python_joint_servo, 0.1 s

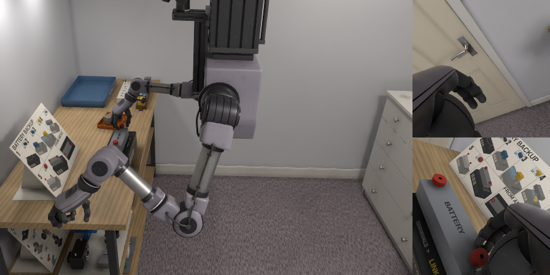R joints 4 48 90 68 -63 -36, 478 -498 149, 0 -2 -100, 85 52 -1, 34, tips 15 22 125, 23 71 125, 5 71 126, -11 40 66, -27 38 59. L joints 10 16 126 5 -100 20, 469 349 281, -1 0 -100, -96 -26 0, 60, tips 15 -9 124, 24 -84 125, 5 -84 125, -11 -40 66, -27 -37 59. Torso joints 789. Base. Camera 110 1257 1099, -3 -87 -50, -100 1 4
right.servo_j([0.074, 0.840, 1.568, 1.184, -1.105, -0.630])
right.gripper.move(0.034)
right.move_thumb(0.015, 0.022, 0.125)
right.move_index(0.023, 0.071, 0.125)
right.move_middle(0.005, 0.071, 0.126)
right.move_ring(-0.011, 0.040, 0.066)
right.move_little(-0.027, 0.038, 0.059)
left.servo_j([0.169, 0.280, 2.197, 0.094, -1.747, 0.352])
left.gripper.move(0.060)
left.move_thumb(0.015, -0.009, 0.124)
left.move_index(0.024, -0.084, 0.125)
left.move_middle(0.005, -0.084, 0.125)
left.move_ring(-0.011, -0.040, 0.066)
left.move_little(-0.027, -0.037, 0.059)
torso.move(0.789)
base.move(0.000, 0.000, 0.000)

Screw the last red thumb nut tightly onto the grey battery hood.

right.servo_j([0.312, 0.777, 1.304, 1.332, -1.457, -1.214])
right.gripper.move(0.033)
right.move_thumb(0.015, 0.024, 0.125)
right.move_index(0.023, 0.070, 0.125)
right.move_middle(0.005, 0.070, 0.126)
left.servo_j([0.170, 0.282, 2.197, 0.095, -1.747, 0.352])
